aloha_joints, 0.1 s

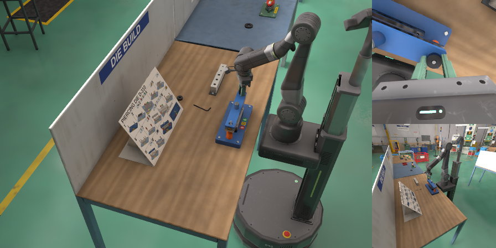R joints 7 9 118 0 52 145, 324 -99 144, 0 0 -100, 46 -89 0, 31. Torso joints 475. Base. Camera 82 1444 1493, 24 -65 -72, -95 -32 -2
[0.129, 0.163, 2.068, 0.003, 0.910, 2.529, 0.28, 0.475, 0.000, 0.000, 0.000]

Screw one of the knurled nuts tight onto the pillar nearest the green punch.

[0.129, 0.161, 2.067, 0.003, 0.912, 2.897, 0.38, 0.475, 0.000, 0.000, 0.000]
